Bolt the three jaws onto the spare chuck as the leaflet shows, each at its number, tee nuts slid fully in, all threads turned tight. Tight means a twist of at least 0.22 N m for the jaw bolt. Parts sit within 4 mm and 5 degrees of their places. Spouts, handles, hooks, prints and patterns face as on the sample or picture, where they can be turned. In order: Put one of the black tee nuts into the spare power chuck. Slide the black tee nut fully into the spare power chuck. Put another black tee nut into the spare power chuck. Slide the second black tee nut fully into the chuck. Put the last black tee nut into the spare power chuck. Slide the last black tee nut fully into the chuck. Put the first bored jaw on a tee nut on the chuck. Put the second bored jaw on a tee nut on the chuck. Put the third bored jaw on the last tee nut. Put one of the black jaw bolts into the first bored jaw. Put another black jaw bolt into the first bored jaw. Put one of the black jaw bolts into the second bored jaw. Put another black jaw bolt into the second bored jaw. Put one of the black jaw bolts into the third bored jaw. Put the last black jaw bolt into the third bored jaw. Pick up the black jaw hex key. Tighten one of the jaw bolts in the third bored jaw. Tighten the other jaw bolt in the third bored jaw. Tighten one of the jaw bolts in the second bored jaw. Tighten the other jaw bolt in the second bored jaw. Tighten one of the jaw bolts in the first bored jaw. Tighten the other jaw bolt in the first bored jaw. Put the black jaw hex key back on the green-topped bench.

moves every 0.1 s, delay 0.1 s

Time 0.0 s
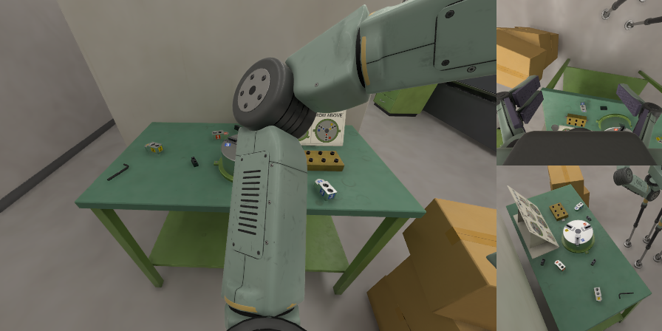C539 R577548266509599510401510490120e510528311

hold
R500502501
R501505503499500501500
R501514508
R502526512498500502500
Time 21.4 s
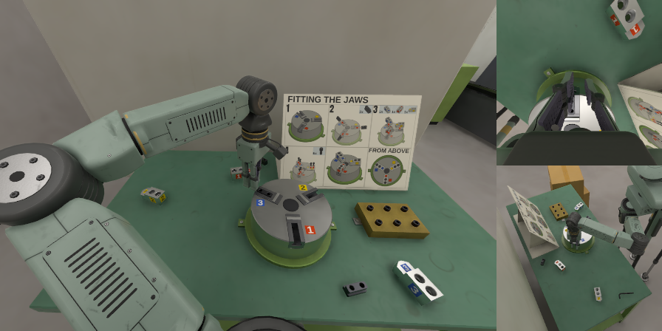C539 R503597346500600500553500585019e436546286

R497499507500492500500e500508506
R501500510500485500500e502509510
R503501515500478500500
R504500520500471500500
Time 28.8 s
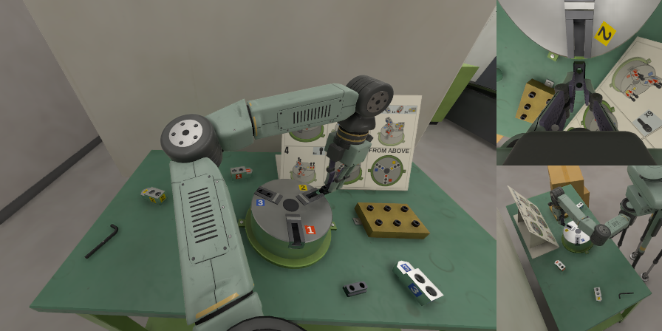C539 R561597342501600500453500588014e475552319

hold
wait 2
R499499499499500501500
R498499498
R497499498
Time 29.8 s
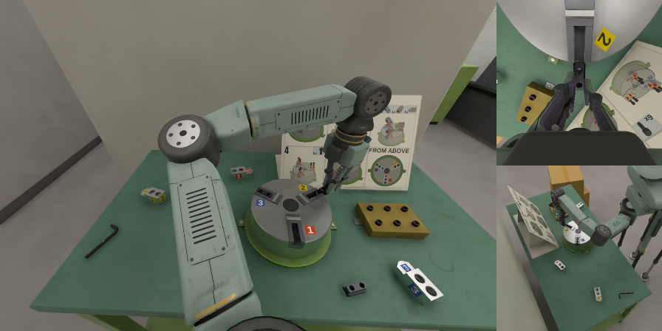C539 R560597341500600500453500588014e474552319

R494500497
R495499497
R496499497
hold
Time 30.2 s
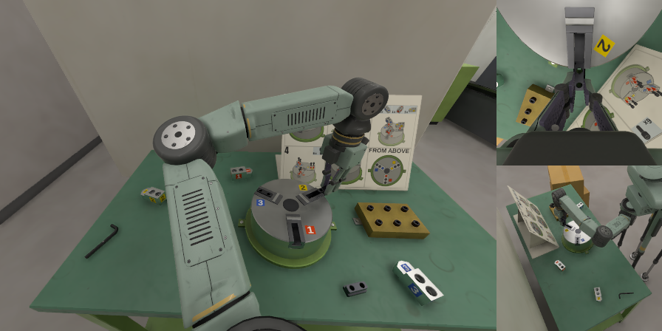C539 R558597340500600500453500588014e471552318

hold
hold
R500500500500500500510
R500499500500500500505
hold
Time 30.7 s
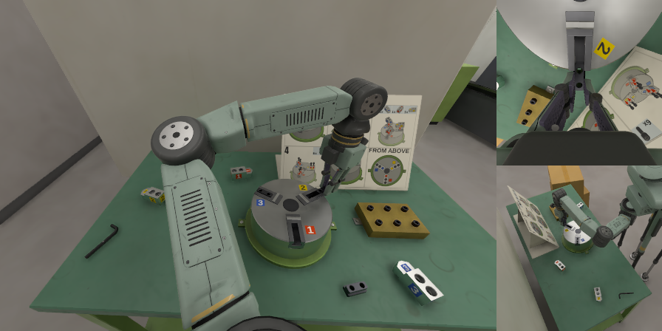C539 R557597340500600500453500588016e471552318

R500500500
R502501501
R507501504
R513500507
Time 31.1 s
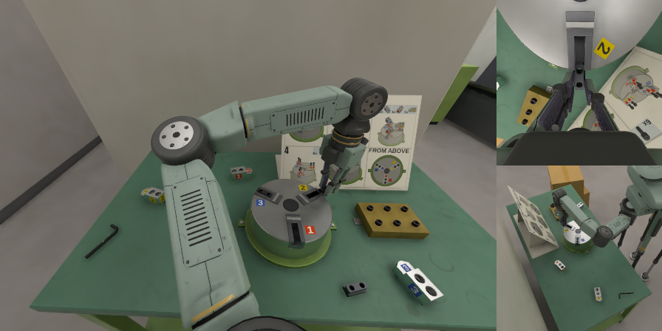C539 R558597340500600500453500588019e472552318

R518500509
R517500510
R512500510
R503500509
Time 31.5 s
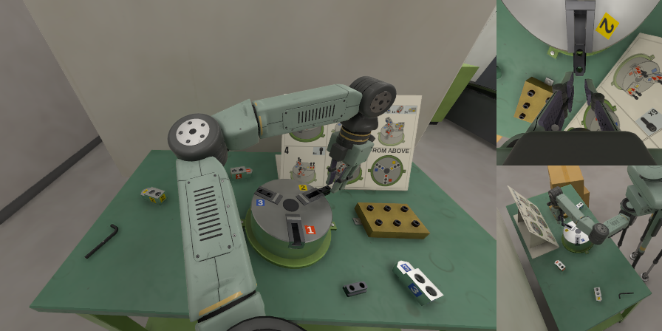C539 R565597344500600499453500588019e480552321

R496500509
R489500506
R485500498
R482500492
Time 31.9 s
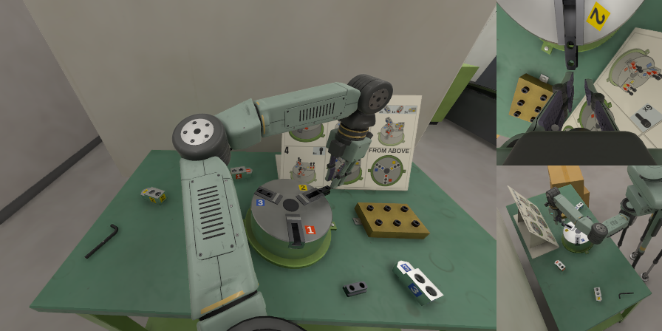C539 R563597347500600499453500588019e479552321

R480500490
R482500491
R488500494
R494500496
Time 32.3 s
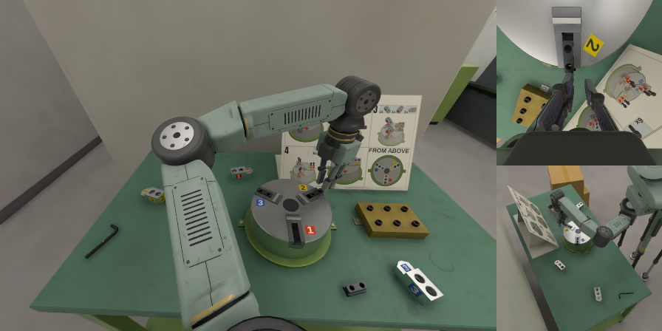C539 R556597343500600500453500588019e470552318

hold
hold
hold
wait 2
R504500502
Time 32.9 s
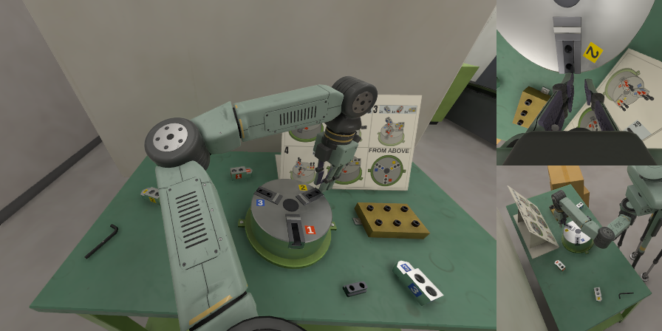C539 R554597343500600500453500588019e469552317

R509499505
R508495504
R503488501
R500479494500501500500
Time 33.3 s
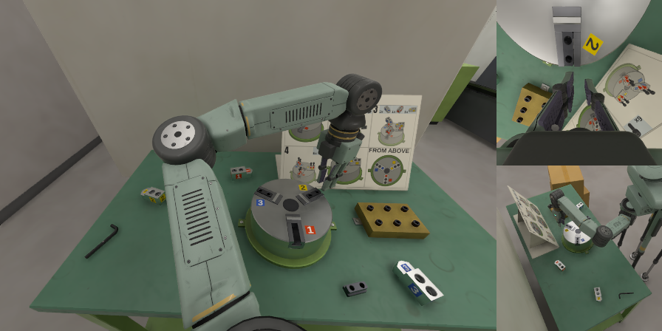C539 R557596344500600499453500588019e472552318

R500474487500502501500
R501478476500503502500
R502484463499504502517
R501494452499506503500
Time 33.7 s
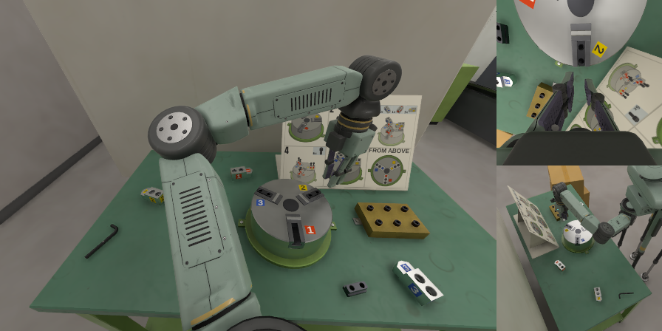C539 R557586336498600500456500590019e473547316

R501502443499507504500
R501512439498507504500e503497500
R501520439498507504500
R501529440498508504500
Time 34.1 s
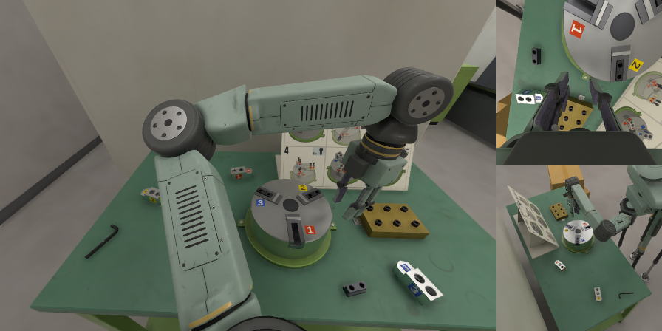C539 R557590309492600499467498594036e473543315

R502535441497508504500e516504508
R502532451497506503500e521518516
R501528460497505502500e521520516
R501520472498503501500e515512510
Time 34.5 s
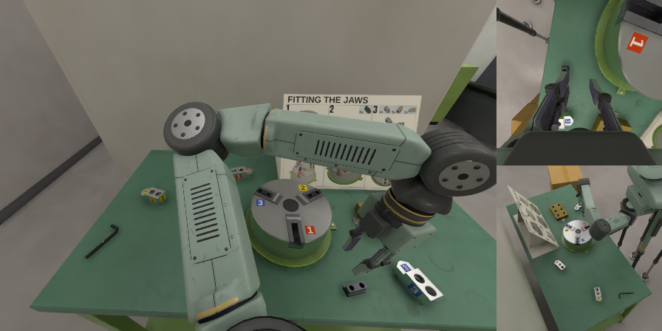C539 R558603287487599497476499597036e481548320

R500511484499502501500
R500505492
hold
hold
